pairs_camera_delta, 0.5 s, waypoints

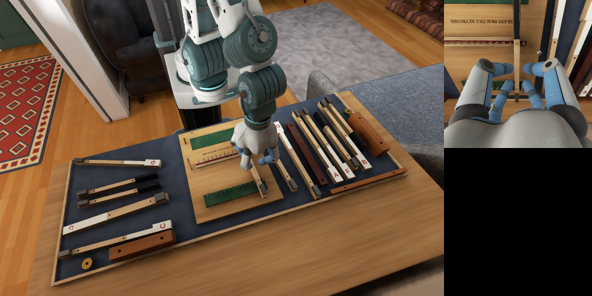R 91 27 615, 6 55 83, 87 37 -31, 34, tips 0 -26 158, 27 0 157, 0 26 157, -27 0 158. Base. Camera 621, -6 -56 -83

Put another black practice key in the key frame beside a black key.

position x=+104 y=-42 z=+0 rotation rx=+0.1 ry=-0.1 rz=+0.0 grip=+1 thumb thumb_x=+0 thumb_y=+0 thumb_z=+0 index index_x=+0 index_y=+0 index_z=+0 middle middle_x=+0 middle_y=+0 middle_z=+0 ring ring_x=+0 ring_y=+0 ring_z=+0 | base forward=+0 left=+0 turn_left=+0.0
